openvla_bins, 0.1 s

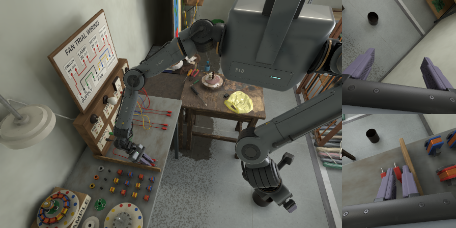R -122 281 1095, 68 64 35, -37 72 -59, 17. L 347 259 620, 56 53 64, 38 53 -76, 94. Camera 1040, -4 -65 -76

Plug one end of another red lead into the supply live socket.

129 129 129 128 128 128 46 128 128 128 128 128 128 255
